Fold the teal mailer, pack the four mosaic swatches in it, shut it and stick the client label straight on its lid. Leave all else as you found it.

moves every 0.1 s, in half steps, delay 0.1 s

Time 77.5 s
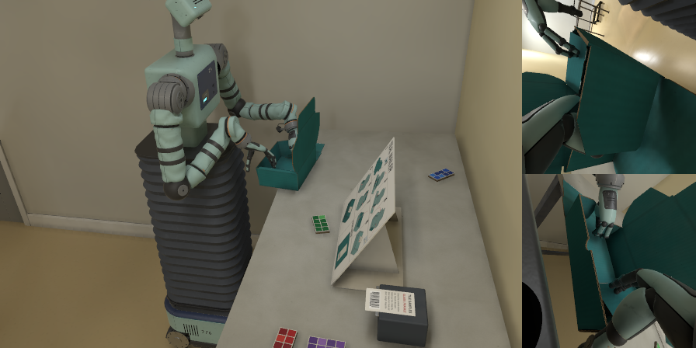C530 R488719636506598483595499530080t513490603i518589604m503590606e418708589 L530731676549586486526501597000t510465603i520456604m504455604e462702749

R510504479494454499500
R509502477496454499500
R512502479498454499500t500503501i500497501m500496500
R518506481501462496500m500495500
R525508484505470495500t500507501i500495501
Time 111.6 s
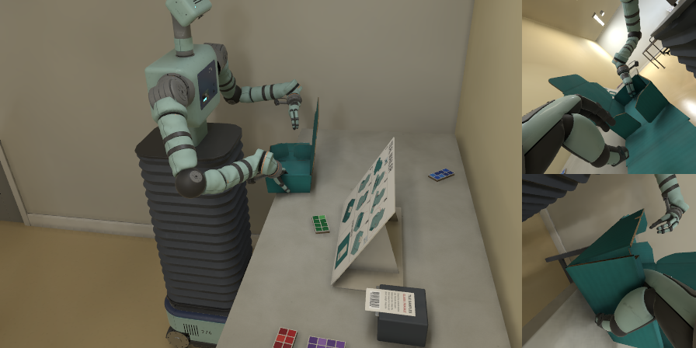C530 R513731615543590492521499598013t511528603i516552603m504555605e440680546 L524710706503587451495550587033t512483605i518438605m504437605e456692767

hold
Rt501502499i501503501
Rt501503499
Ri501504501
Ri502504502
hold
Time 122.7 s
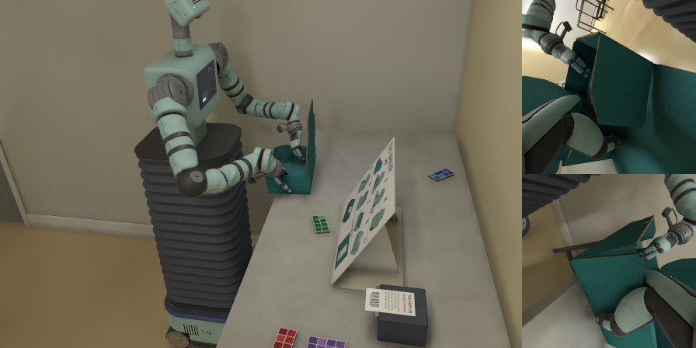C530 R515731614548586484517508598007t510529603i517546603m504551604e441680547 L530731670542590491521500598000t511467603i516458604m504457605e471698749

Rt505517494
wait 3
R505526497 L506500499
hold
hold
Ri500498500
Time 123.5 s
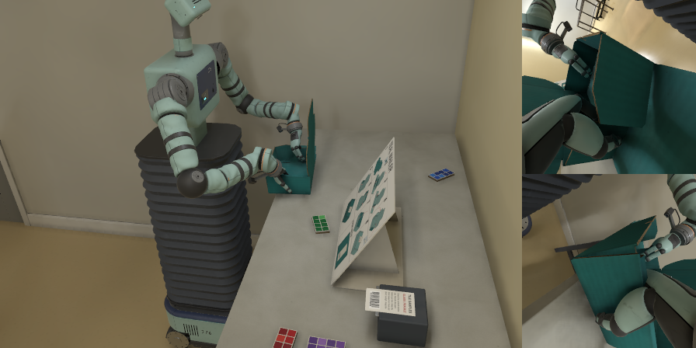C530 R515731614549586483517509598007t511529603i518546603m504551604e442680547 L530730670541591491520500598000t512467603i516457604m504456605e472698749

Ri500499500 L504500499
hold
R505526497501498494500t505516494
Ri500498499
hold
Lt503488496i501508497m500504498
Lt500499500i500501500m500501500
Rt505516494 Lt500501500i500499500m500499500
Lt500501500i499499500m500498500
Lt500501499i500498499m500498499
Lt500502500i499497500m500497500
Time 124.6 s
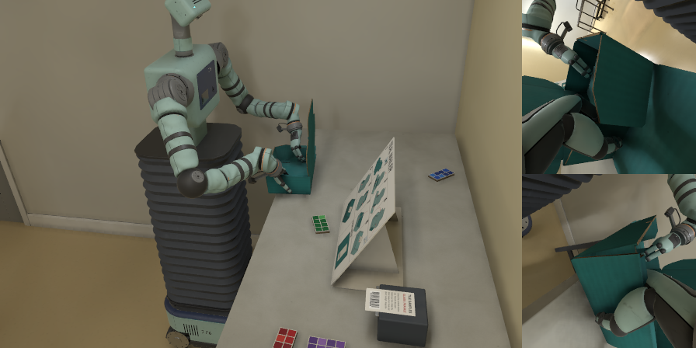C530 R515731614548586483517510598007t511529603i518547603m504551604e442680547 L530730671541591491520500598001t512469604i516456605m504455605e472698749

Lt501509500i500489500m500490500
Lt501510501i501490501
Rt505515494 Lt501506501m500493501
Li501497500m500497500
L502478500497498503500t500504500i501494500m500495500
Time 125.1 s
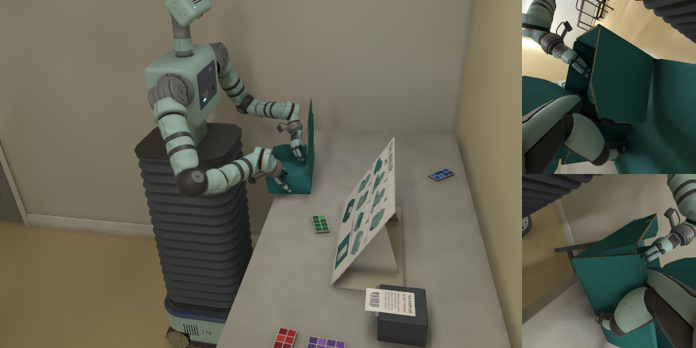C530 R515731614549586484517509598007t511530603i518547603m504551604e442680547 L530730671541591491520500598020t513478604i517445605m504445605e472698749

L499440504489496505500t500505500i501493500m500494500
L494418510480494511500t500504500i501495500
Rt504514495 L490414509473490516500t500507500i500494500m500493500e498486527
L491432504470484523500t500504500i500496500m500496500
Ri499498499 L494462501471480533500t500507500i500494500m500494500
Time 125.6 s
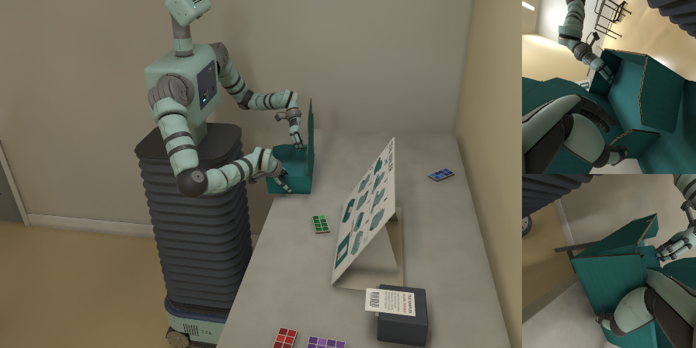C530 R515731614549586484517509598007t512530603i518547603m504551604e441680547 L528714672535591480515515598033t513483604i518438605m504438605e472695755

L500484500470476540500t500504500i500497500m500497500
L502494501471476542500t500506500i500494500m500494500
L502498501473476543500t500503500i500496500m500496500
Rt505513495i500497499 L500500502473474543500t500506500i500494500m500494500
L502498501473474541500t500504500i500497500m500497500e469514491
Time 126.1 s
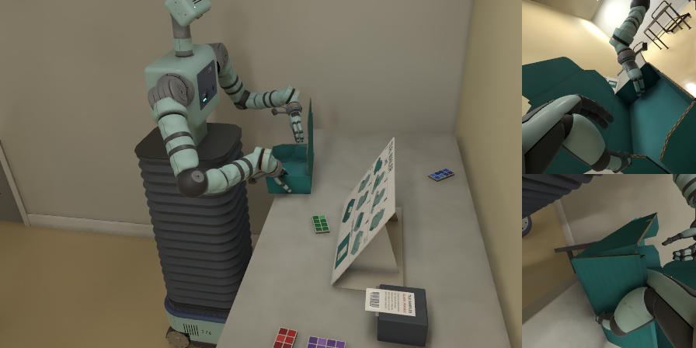C530 R515731614549586484517509598007t511530603i517548603m504551604e442680547 L526709672508591460483541590048t512491604i518430605m503430605e468695757

L500498502473476541500t500506500i500495500m500495500
L500500502473476543500
Ri501497500 L500500500471474544500t500505500i500495500m500495500
L500500500473474541500m500496500
Rt504512496 L498500500473474541500t500505500i500495500m500495500
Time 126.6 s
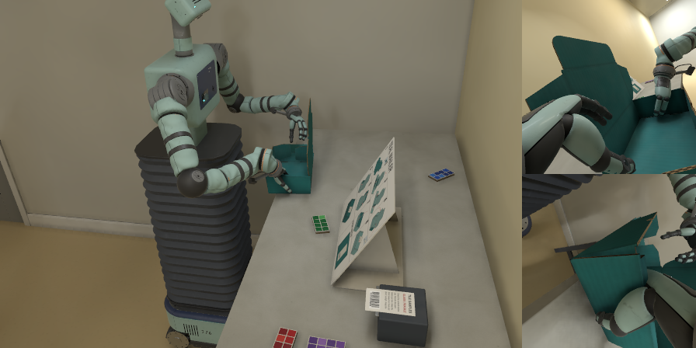C530 R515731614549586484517509598007t511530603i517548603m504551604e442680547 L524708672486575436444547568062t512498604i518423605m503423605e460699755

Ri500497499 L498500500473474541500i500496500m500496500
Ri500497499 L498502500473476541500t500505500i500495500m500495500e460514485
L498502500473476541500t501504500i500496500m500496500
L498500499473474543500t501505500i500496500m500495500
L498502499475476541500t500504499i500496499m500496499
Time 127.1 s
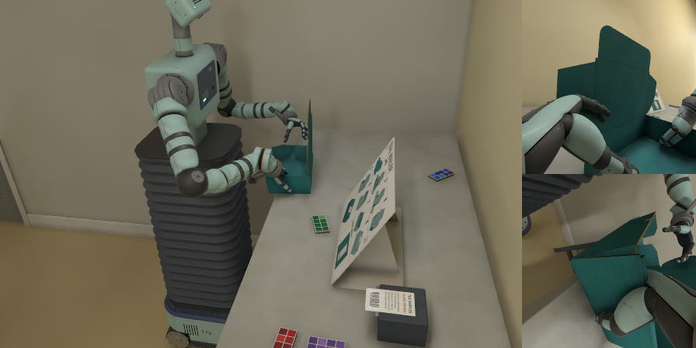C530 R515731614549586484517509598007t512529603i518547603m504551604e442680547 L523707672479548415414533539076t512505604i518416605m503416605e449702752

L498504499476478536500t500504499i500497499m500495500
R503522495t504513496i499496499 L500510498482484527500m500497500
R503520495503500495500 L505516497489492515500i500497499
R505518495t502503500i500503501m499502501 L507522496497496507500
R505514495504500493500t502504500i500502501m499500501 L507524496500498502500
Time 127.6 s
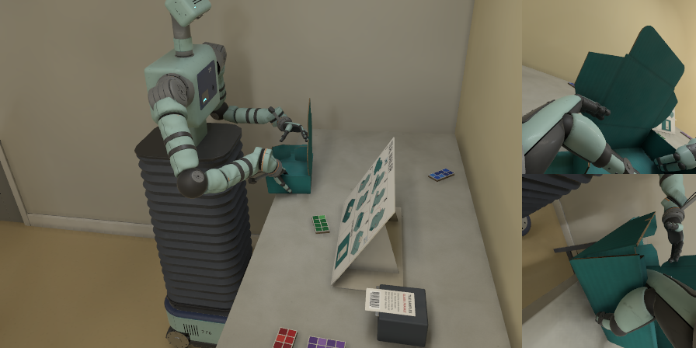C530 R515731614549586485517508598007t511530603i517547603m504551604e441680547 L522709672484524404403511519080t513510603i518414605m503411605e441703748

R503512495t502503499 L508518498
L506508499
Rt501502500i500501501m500501500
Rt501501500i500502500
hold
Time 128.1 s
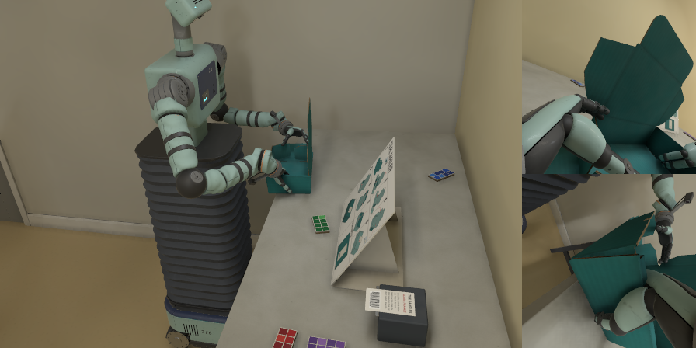C530 R515731614550586486517506598009t512528604i517549604m503552605e440680546 L523713672485524404402511518080t513511603i518412605m503411605e441704747

Rt501501500
hold
Rt501504499i500499500m500499499 L503500497
hold
L503498495
Rt501504499
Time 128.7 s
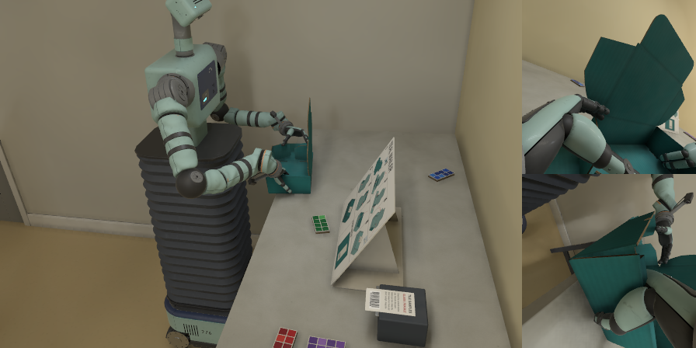C530 R515731614550586486517506598010t513529604i517550604m503552604e440680546 L523713672485524404402511518080t513511603i518412605m503411605e441704747

hold
L500500500
L498502500500498500500
L494506499
L491506498500496500500
